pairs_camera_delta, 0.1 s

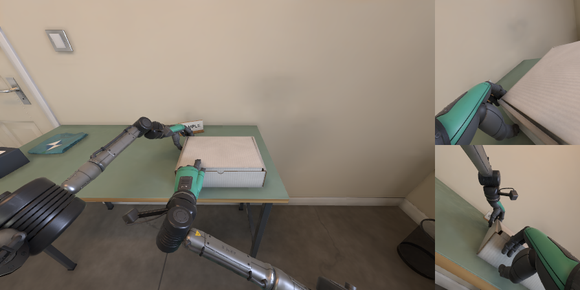R -91 121 511, 3 32 95, 0 -95 32, 21, tips 13 22 124, 21 57 126, 4 58 126, -14 113 120, -27 69 109. L -138 -6 710, 34 66 66, -45 74 -50, 55, tips 15 -12 125, 21 -82 125, 4 -81 126, -13 -82 121, -28 -84 109. Base. Head 0 22. Camera 442, 0 -83 -56

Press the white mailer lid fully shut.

R: position x=+1 y=+2 z=+5 rotation rx=-1.0 ry=-0.3 rz=+0.4 grip=+1 thumb thumb_x=+0 thumb_y=+0 thumb_z=+0 index index_x=+0 index_y=+0 index_z=+0 middle middle_x=+0 middle_y=+2 middle_z=+1 ring ring_x=+1 ring_y=-9 ring_z=+3 little little_x=+0 little_y=+0 little_z=+0 | L: position x=+0 y=+0 z=+1 rotation rx=+0.0 ry=+0.1 rz=+0.1 grip=-1 thumb thumb_x=+0 thumb_y=+0 thumb_z=+0 index index_x=+0 index_y=+1 index_z=+0 middle middle_x=+0 middle_y=+0 middle_z=+0 ring ring_x=+0 ring_y=+0 ring_z=+0 little little_x=+0 little_y=+0 little_z=+0 | base forward=+0 left=+0 turn_left=+0.0 | head pan=-0.2 tilt=+0.1
